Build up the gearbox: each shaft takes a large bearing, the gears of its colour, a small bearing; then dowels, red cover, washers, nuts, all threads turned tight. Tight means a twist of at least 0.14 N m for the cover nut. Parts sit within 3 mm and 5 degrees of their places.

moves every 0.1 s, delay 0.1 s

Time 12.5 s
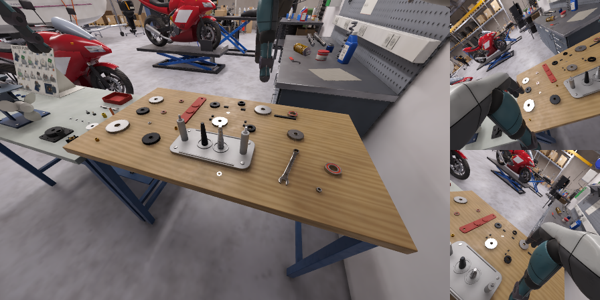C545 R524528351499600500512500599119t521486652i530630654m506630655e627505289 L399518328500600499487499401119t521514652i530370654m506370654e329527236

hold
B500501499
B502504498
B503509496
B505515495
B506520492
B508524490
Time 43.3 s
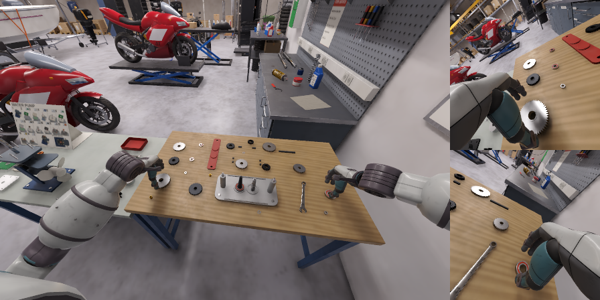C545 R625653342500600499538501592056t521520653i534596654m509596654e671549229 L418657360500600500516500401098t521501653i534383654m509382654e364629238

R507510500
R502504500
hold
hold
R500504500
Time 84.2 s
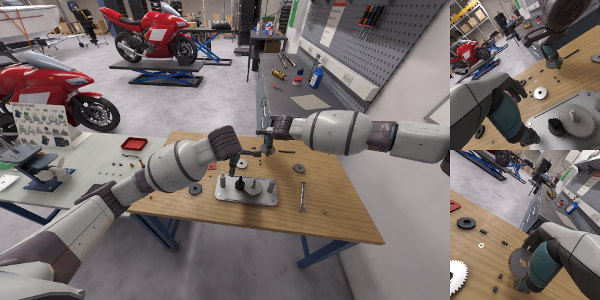C545 R560645400500600501519499598072t521511653i534603655m509604654e635553298 L508629359500600500492500400083t522494653i534390655m509390655e401618306

R476476451498498500500e511488490 L456508535500496500500
R476476451498498500500e509489491 L456510536501496500500
R476480450499498500500e507491493 L456514535501496500500
R475483450499498500500e505493495 L456514536501496500500
R475490448499498500500e503497497 L456515535500496500500
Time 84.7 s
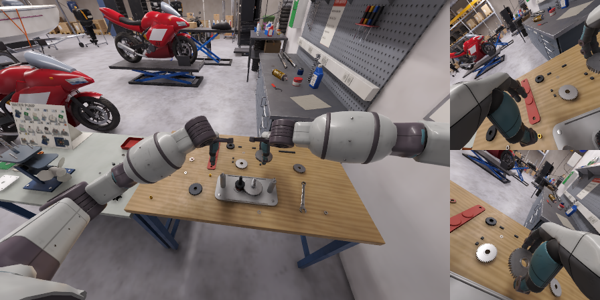C545 R548634376500600501516499599072t521511653i534603655m509604654e641548293 L486634377500600500498500400083t522494653i534390655m509390655e386613301

R474495449498498500500e500501500 L457514535501496500500
R476500452499498500500e498504502 L457514535501496500500
R479503458499498500500e496506504 L457514535501496500500
R485507469e496507504 L456514535501496500500
R491509482e496506504 L457514535501496500500
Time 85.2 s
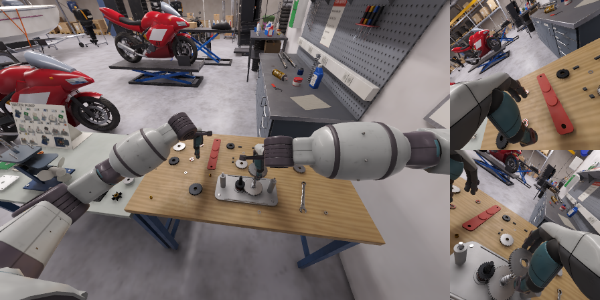C545 R537632352500600501513499599072t521511653i534603655m509604654e641549292 L464641395500600499505499400083t522494653i534390655m509390655e377609297

R496507493 L456514536501496500500
R499503498 L457515536500497500500
L457514535501496500500e496493501
L458514534501496500500e498493503
L460515532501496500500
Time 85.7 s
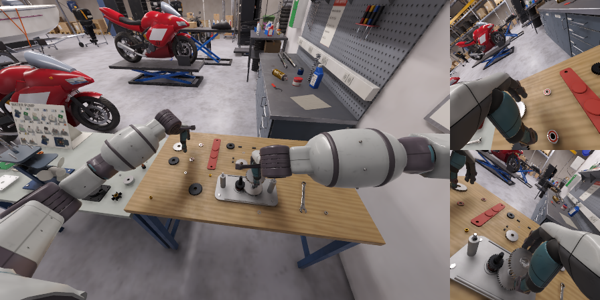C545 R534635347500600501512499599072t521511653i534603655m509604654e640551293 L443648412500600499511499401083t522494653i534390655m509390655e374605296

L465517528501497500500
L475517520
L485514512
L495509505501499501500
hold
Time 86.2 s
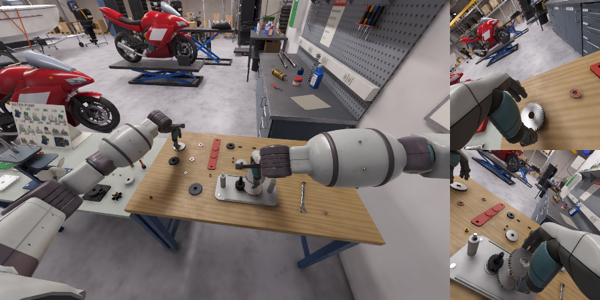C545 R534635347500600500512500599072t521511653i534603655m509604654e640551293 L428656425501600499515499401083t522494653i534390655m509390655e375605298

hold
hold
hold
R500501500 L502507500
R500505500 L504512500
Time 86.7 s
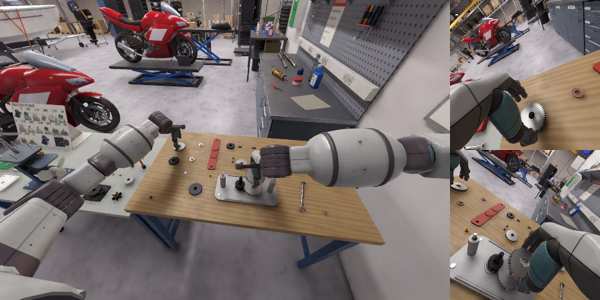C545 R534635347500600500512500599072t521511653i534603655m509604654e640551293 L427657425500600500516500401083t522494653i534390655m509390655e375605298

R500515500 L504516500
R500524500 L501514500
R500531500e496517502 L499513500
R500530500e496516502 L499511499
R500521500e497511501 L500506500
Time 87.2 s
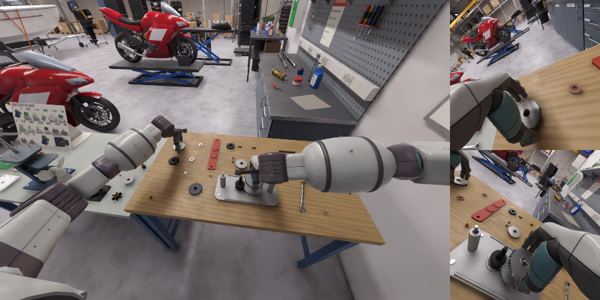C545 R534644347500600500512500599072t521511653i534603655m509604654e639556293 L428664425500600500516500401083t522494653i534390655m509390655e377608297

R500513499e498507500
R500507499
R500507499
R500507499
R500506500
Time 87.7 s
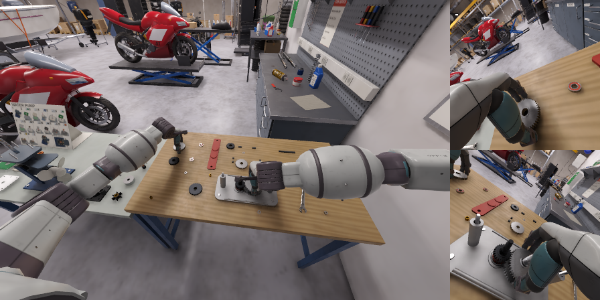C545 R534652348500600500512500599072t521512653i534603655m509605654e638561294 L428665425500600500516500401084t522494653i534390655m509390655e377608297

R500503500
hold
hold
R500500499t501521498i499490499m500489498 L500501500
Rt500507500i500497500m500496500 L500502500
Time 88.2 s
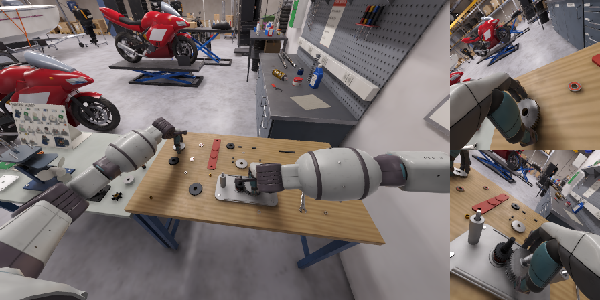C545 R534654347500600500512500599072t521512653i534603655m509605654e638562294 L428665425500600500516500401084t522494653i534390655m509390655e377608297

Rt500499500i500501500m500501500
hold
Rt500499500 Lt500501500
Rt500499500i499500500m500500499
Rt500497500i500502500m500502500
Rt500494500i499507500m500506500
Rt500494500i499509500m500508500
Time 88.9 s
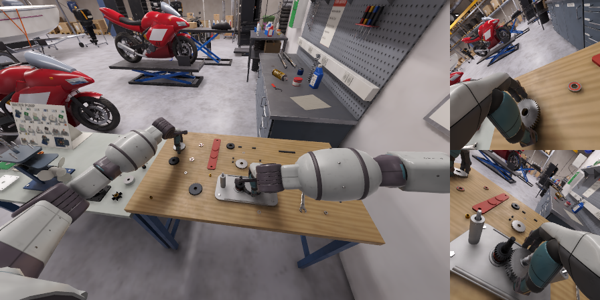C545 R534654347500600500512500599079t521508653i534607655m509608654e638562294 L428665426500600500516500401084t522494653i534390655m509390654e378609298

Ri499505500m500504500
Ri500501500
Rm500499500
Ri500499500
R500493501 Lt500496500i500502500m500503500
R502482502 Lt500495500i500504500m500505500
R509469505e509478494
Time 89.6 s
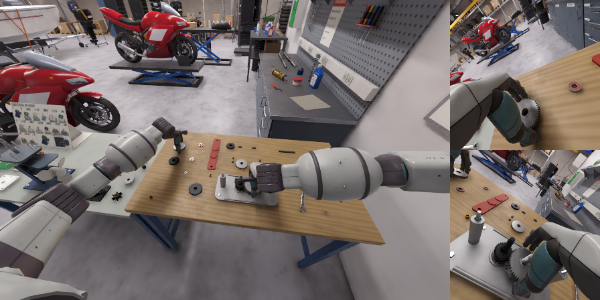C545 R534653347500600500512500599090t521503653i534613655m509613654e638562294 L428665426500600500516500401082t521493653i534391655m509390654e378609297

R520459509500501500500e516470487 Lt500494500i500504500m500505500
R532457513499503500500e522469479 Li500504500m500505500
R542463516499504500500e526474472 Lt500495500i500504500m500505500
R548468519499505500500e526478469 L500502500t500495500i500504500m500505500
R550470521500505500500e524480468 Lt500495500i500505500m500500501
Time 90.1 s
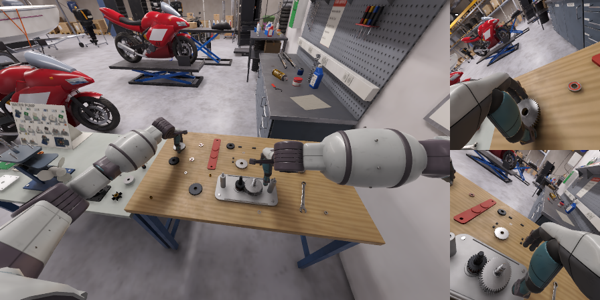C545 R548634353500600500516500599090t521503653i534613655m509613654e647549286 L428665425500600500516500401071t522489653i534397655m509397654e378608298

R550471521500504500500e521482468 Lt500495500i500499500m500499500
R551475521500504499500e519485469 Li500501500m500502500
R552480522500504499500e517490471 Lt501487499i499506499m500507499
R554488523500505500500e515494473 Lt501478498i499511499m500511498
R554495522500505500500e513498476 Lt501476498i499512499m500512498
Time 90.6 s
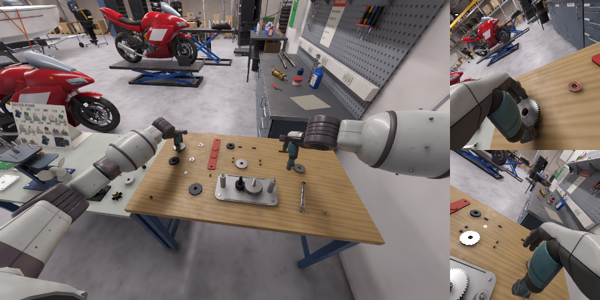C545 R574622363500600500523500597090t521503653i534613655m509613654e657541270 L428665426500600500516500401067t522486653i534399655m509398654e378608298

R552500521500504500500e510500480 Lt501475497i499513499m500513498
R543505518500503500500e507502485 Lt501475497
R529510513e504503491
R515510507501501499500
R505507502
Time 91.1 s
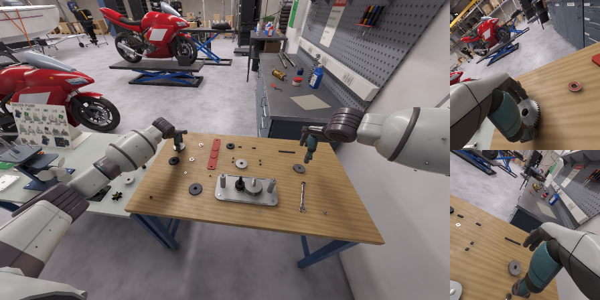C545 R595624372499600499529501596090t521503653i534613655m509613654e662541261 L428665426500600500516500401066t521486653i534400655m509399654e378609298

hold
hold
hold
L502493498
L507484495
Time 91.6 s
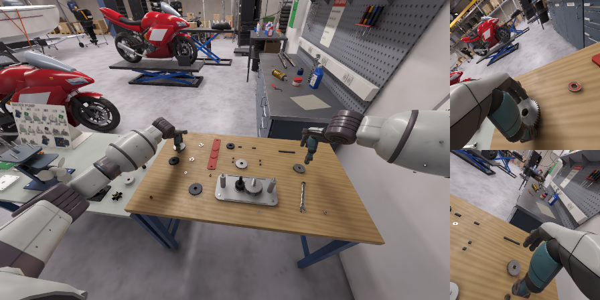C545 R595625372500600500529500596090t521503653i534613655m509613654e662542261 L428665426500600500516500401066t521486653i534400655m509399654e378609298

L518475488501502499500e493494499
L530471479500503499500e494495499
L539476471500503500500e497499498
L545482468500503500500e501504498
L546486467499504500500e504505499
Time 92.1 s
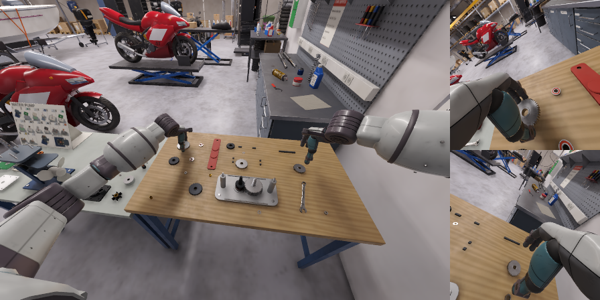C545 R595624372500600500529500596090t521503653i534613655m509613654e662542261 L441655416500600501513501401066t521486653i534400655m509399654e375607297

L546487467499504500500e506506501
L546485467499504500500e509506503
L546486467499503500500e511507504
L546485467499503500500e513507505
L546486466499504500500e515508507
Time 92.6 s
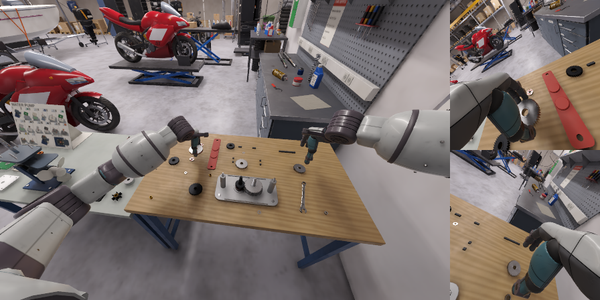C545 R595624372500600500529500596090t521503653i534613655m509613654e662542261 L463648400500600501507501400066t521486653i534400655m509399654e378610296

L546486466499504500500e517508508
L545486467499504500500e519508509
L546485468499504500500e522508511
L546486467499503500500e524508512
L546486467499503500500t503474497
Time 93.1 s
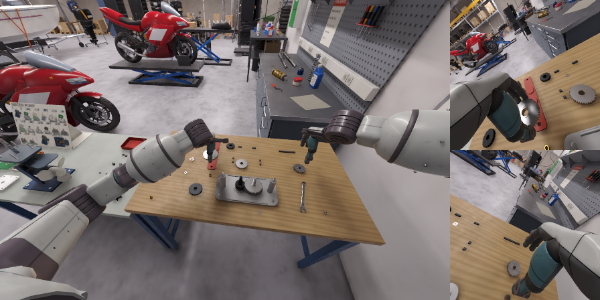C545 R595624372500600500529500596090t521503653i534613655m509613654e662542261 L486641383500600500500500400066t521486653i534400655m509399654e387614300

L546484467500504500500
L546485467500504500500
L546487466499504500500
L546488467499503500500e536507513
L546491467499503500500e537506513
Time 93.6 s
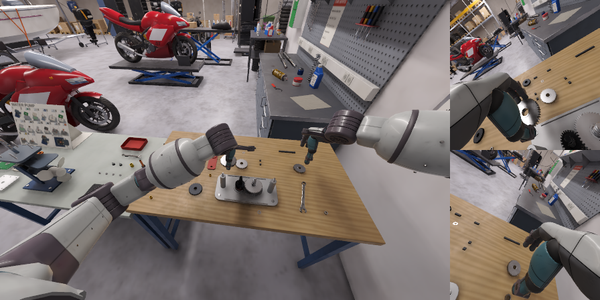C545 R595625372500600500529500596090t521503653i534613655m509613654e662542261 L508634367500600500495500400066t522486653i534400655m509399654e401619305

L546494467500503500500e538507511
L546498467500504501500e539509508
L542500469500504500500e537509505
L537503473499503500500e532508502
L525508481499502500500e522508499
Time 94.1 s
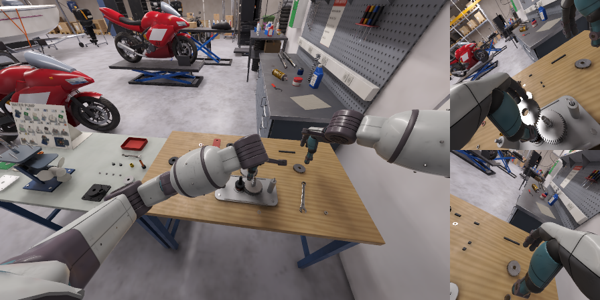C545 R595625372500600500529500596090t521503653i534613655m509613654e662542261 L530633351500600501489501401066t522486653i534400655m509399654e420623310

L515509489e512506498
L505507496
hold
hold
hold
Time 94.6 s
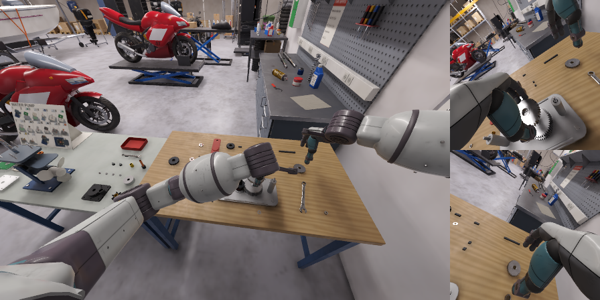C545 R595624372500600500529500596090t521503653i534613655m509613654e662542261 L536636347500600500488500401066t522486653i534400655m509399654e426626309

hold
L500501499t501475497
L500504499
L500511499
L500518500
L500522500
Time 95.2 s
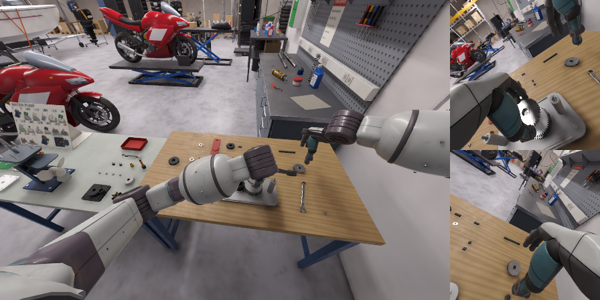C545 R595625372500600500529500596090t521503653i534613655m509613654e662542261 L536639346500600500488500401066t522486653i534400655m509399654e426626308

L500522500
L500517500e495503495
L500511500
L500506500
L500506499
